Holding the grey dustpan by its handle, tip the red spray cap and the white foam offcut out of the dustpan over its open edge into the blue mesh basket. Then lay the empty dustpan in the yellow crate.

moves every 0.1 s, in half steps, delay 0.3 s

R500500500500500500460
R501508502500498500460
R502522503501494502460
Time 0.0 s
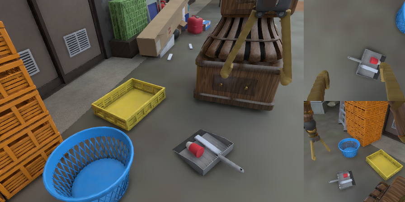C535 R572573377500600500408500540140

R502546508501486502500
R503572512504476502500
R502590515504472502460
R503600517504470502460
R503602517504468502460
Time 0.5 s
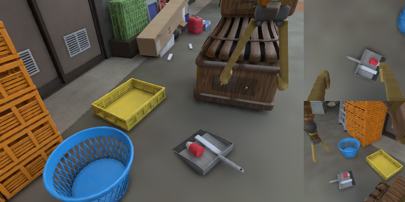C535 R573583379499600502405498530131

R504604518504468502460
R504604518504470502460
R503604517504470502461
R504602514504470502500
R504602514503470501500
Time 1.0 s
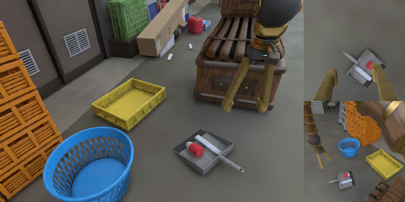C535 R574611383496600506400496501086

R504602514503470501500
R502602515504470502500
R504604514505470501500
R503604510505470501500
R502604511504470500500
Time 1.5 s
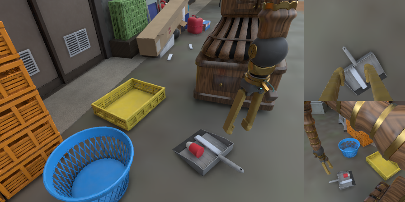C535 R575639388493599509404496473056

R501602509504470500500
R500596507504472500500
R501586506503474501500
R500564504503478501500
R501542502503486501500
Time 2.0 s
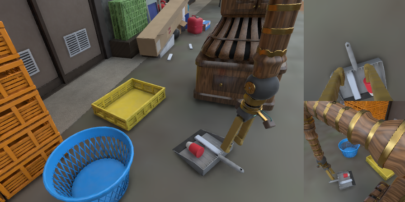C535 R575667390491599513415499447056

R499520498500494500500
R500508500498498501500
hold
hold
hold
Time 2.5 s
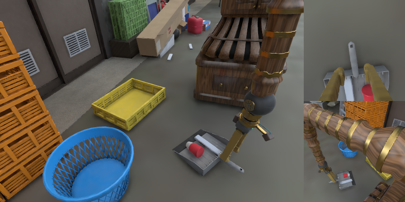C535 R575678391489598514422500438056

hold
R497512502500500500496
R494528506
R493546511
R491556512
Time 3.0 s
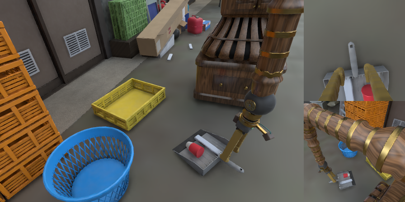C535 R575678391489598513422500438056

R490562511
R491558508
R493550507
R494540506500500500460
R495526503498500501460
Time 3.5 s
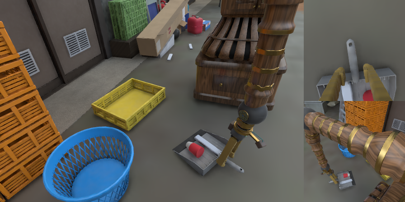C535 R573693394489598514422500438052

R498514504498500501460
R498506501500500500460
hold
hold
hold
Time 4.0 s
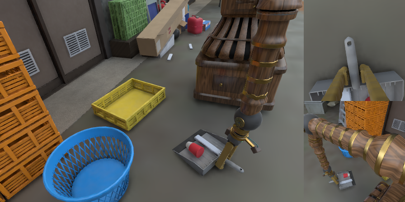C535 R572700396489598514422500438027

hold
hold
R502492499501500502500
R502484499503500505500
R502470499507500507500
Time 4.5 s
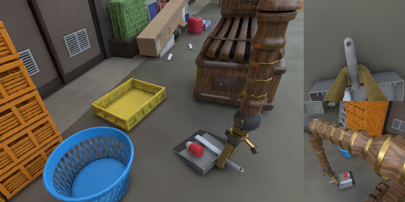C535 R572700396489598514422500438017

R502460499509500511500
R502452499509498511500
R500450500508498509500
R500458500507500507500
R501472502
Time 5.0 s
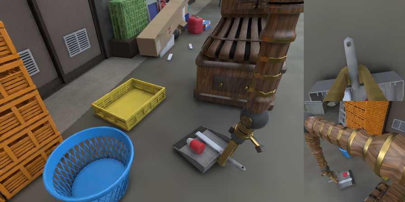C535 R572692395483597518422498437017

R500484500502500503500
R500492500
R500498500502500503500
hold
R500498500
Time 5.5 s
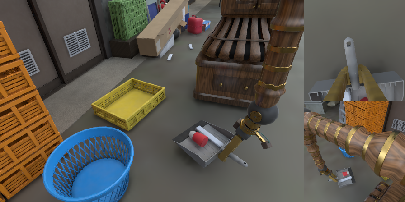C535 R572686395480596520422497437017

R500496500
R497486499
R491474496501498502500
R482456490503496501500
R472438484503494501500
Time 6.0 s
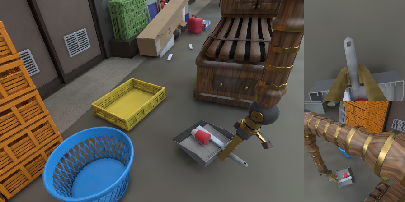C535 R572686395479596520422496437017

R458422477503490501500
R448418473503488501500
R441418468504488502500
R436424464502488503500
R432430462501488502500
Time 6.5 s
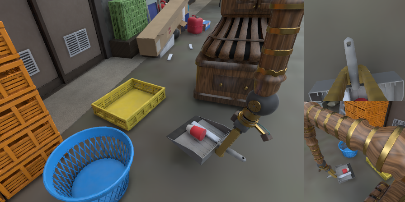C535 R565670391478596519427496432017

R428436459501488502500
R422444456502486503500
R420450453502484503500
R415460453502486503500
R414468452501486502500
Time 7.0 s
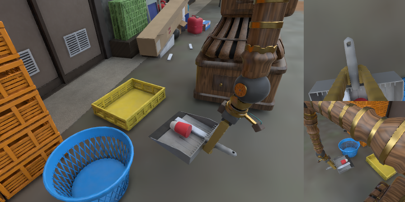C535 R544650379476596516436497423017

R412478451499484503500
R408486449499484503500
R408494449500484504500
R410498449500484504500
R413500450500484504500
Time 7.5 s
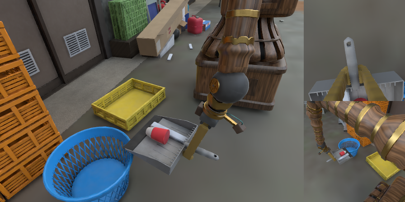C535 R520643366474596513448498414017

R415498453499486503500
R428498459498488504500
R442498467499490505500
R462498476499494505500
R478500487499496503500
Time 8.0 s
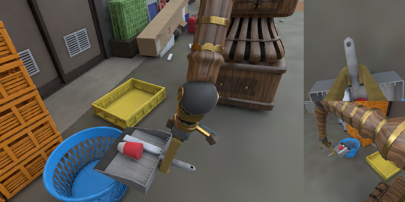C535 R498643353473596510461498408017

R491498496
R497498499
hold
hold
R500492500498500497500
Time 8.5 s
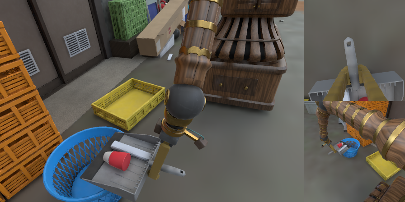C535 R492643350471595508464497407017

R500486500495500489500
R497474502492500479500
R493466504489500474500
R490456503487500471500
R487452506487502468500
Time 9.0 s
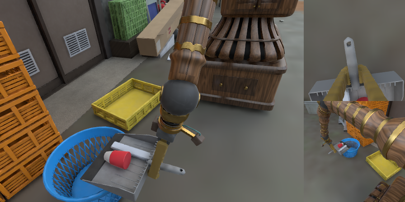C535 R492642350477597505464497407017

R482450509487502468500
R477450509487500468500
R473446509487500468500
R471446510487500468500
R467446511487500471500
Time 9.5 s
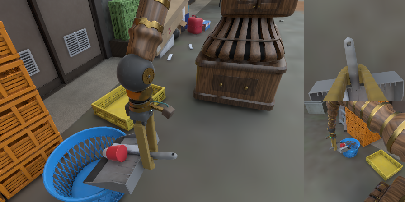C535 R488629352509599492462496407017

R463448513486500469500
R458448516486500469500
R455452518487500468500
R455458518488500470500
R458464516489500474500
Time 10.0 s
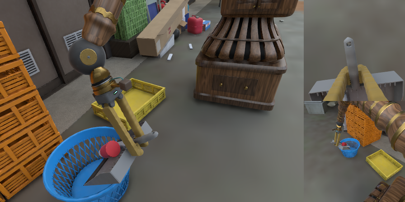C535 R479615355538590481461497408017

R470474512491500482500
R482484509494502490500
R493492504
R497496502500500500500
hold
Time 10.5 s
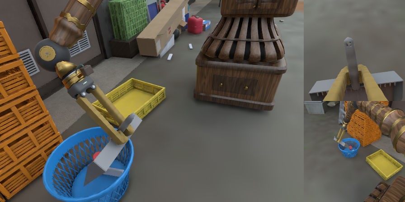C535 R470608358556579474461498408017

R498498501500500500500
hold
R500498500500500500500
hold
hold
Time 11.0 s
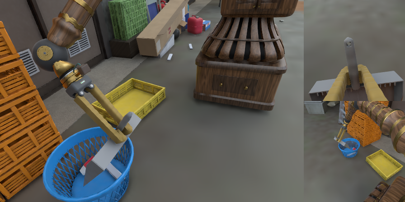C535 R469607359557578473461497408017

R498496504503502505500
R497492507503506510500
R493484519508512516500
R489480532514518522500
R486480546517522527500
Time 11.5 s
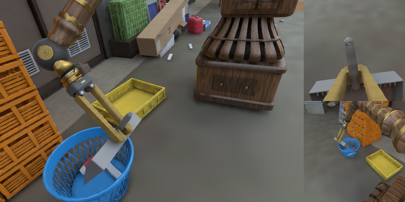C535 R469607359554580473459497409017

R486486558518524526500
R482492567519524524500
R481498573521526522500
R478502579520526521500
R478506584521528520500
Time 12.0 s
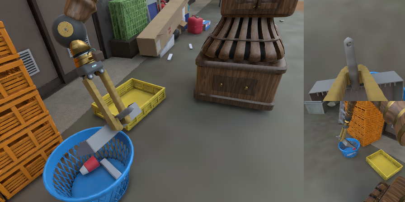C535 R466604370533591474443497418017

R477512589522530517500
R476518592521530515500
R474522596521530515500
R474526600522530513500
R474528603521532511500
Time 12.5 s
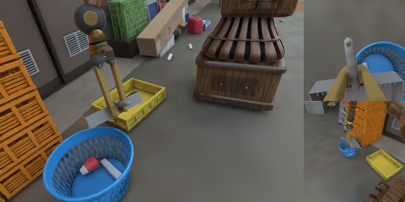C535 R459606395509599485421498438017

R475532604521532511500
R475536604521532508500
R473538605520532506500
R475540604518530506500
R475542604516530504500
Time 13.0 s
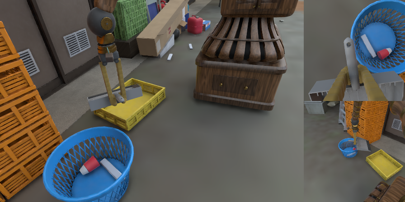C535 R453614420499600500408499461017

R474542603515530502500
R474544603515530502500
R475546602513530502500
R476546599510530501500
R477548601507530500500
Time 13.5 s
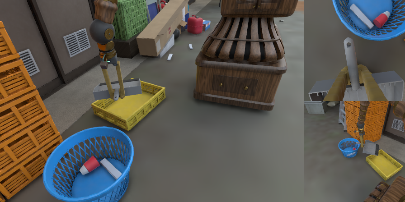C535 R445626451499599514400500492017

R477550601505530501500
R477548596504528502500
R478550595503528501500
R476550594503528501500
R477554593503530501500
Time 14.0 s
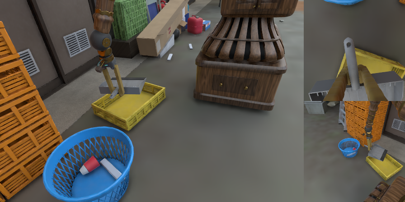C535 R439640478503598518402500520017

R478556591503530501500
R479558588503528501500
R482556579503526501500
R486552565503522501500
R488538542501516502500
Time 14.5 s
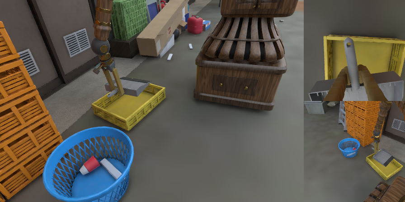C535 R433655503509598516411500546017

R495526522501510502500
R496510509503506501500
hold
hold
hold
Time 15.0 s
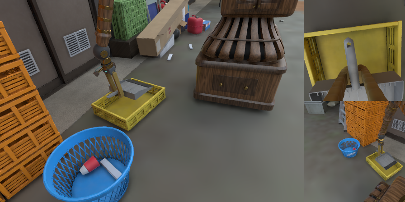C535 R430665513510598515419499558017

R507508507
R512522516
R515546521501500497500
R514564519502500496500
R510576513
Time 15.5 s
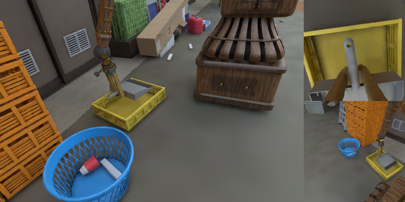C535 R431667514510598515419499558017

R506578506
R504576502
R501568502
R500554500
R500542500
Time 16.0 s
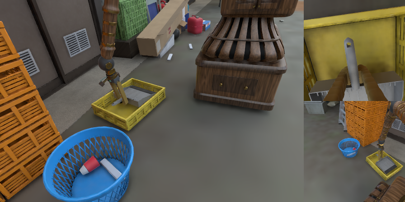C535 R434688518512598516419500558017

R500528500
R500516500
hold
hold
hold
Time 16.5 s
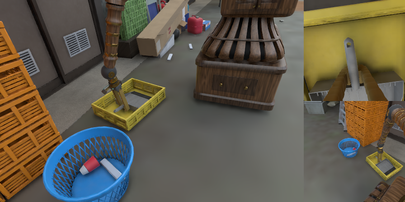C535 R434698518512598516419500558017

R500498500
hold
hold
hold
R500500500500500500517
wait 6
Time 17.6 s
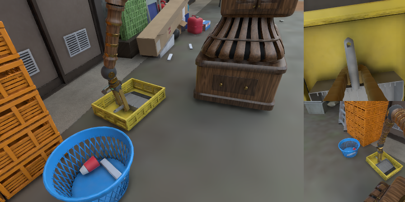C535 R434698518511598516419500558018

hold
R499492498500500500540
R498478497498500501540
R496456493498500501540
R492430491500500500540
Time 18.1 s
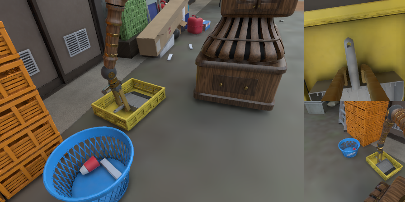C535 R434698518512598516419500558039

R491408489502500499540
R491394489502500499540
R493392488501500497540
R494394490499500498540
R494406494501500497540
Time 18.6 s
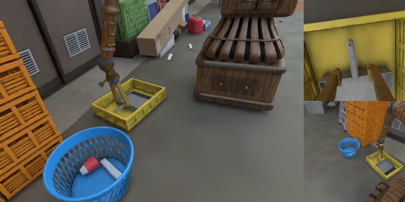C535 R432678515510598516419499558082

R495428496501500497540
R498454497
R500480500
hold
hold
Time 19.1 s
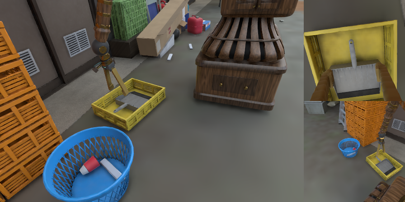C535 R431657514510598515419499558123

hold
hold
hold
hold
hold
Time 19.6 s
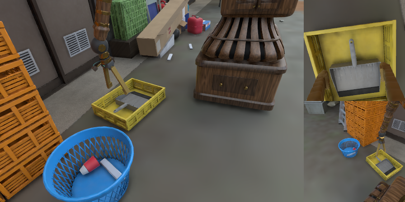C535 R430656514511598516419500558140

hold
hold
hold
hold
hold
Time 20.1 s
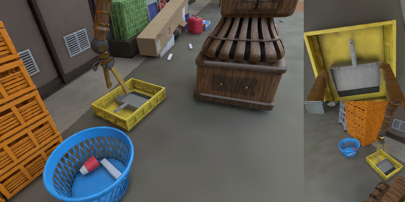C535 R430656514511598516419500558140

done
